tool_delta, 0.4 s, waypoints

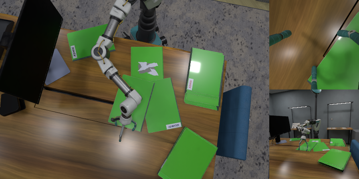R -69 1389 58, -13 88 -45, 25 47 84, 126, tips 0 -69 199, 60 35 199, -60 35 200. Base. Camera 1418, 1 97 25, 100 -1 0

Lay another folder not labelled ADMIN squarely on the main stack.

R500501501500500500503t500500500i500503500m500502500 B497502500
